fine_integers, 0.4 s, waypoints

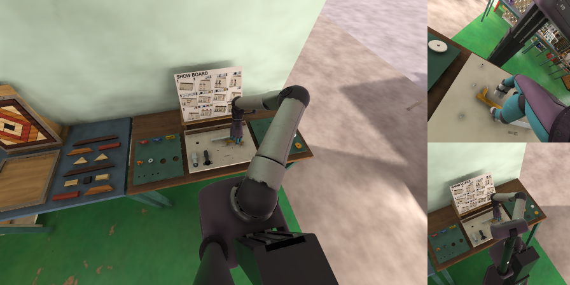R 462 -110 933, 2 0 -100, -98 21 -2, 27, tips 15 26 124, 23 67 125, 6 68 125, -10 40 66, -22 39 59. Base. Head -12 60. Camera 8 139 1752, 49 -10 -87, -20 -98 0
46185,-10995,93327,-19719,24315,-200,2664,1493,2589,12446,2338,6749,12517,635,6757,12540,-1006,4034,6570,-2150,3913,5920,0,0,0,-2013,10494

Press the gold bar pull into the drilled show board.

46160,-11046,90902,-19676,24344,-203,2713,1495,2526,12436,2337,6755,12515,632,6836,12539,-1011,4022,6571,-2127,3914,5922,4,4,0,-2011,10494
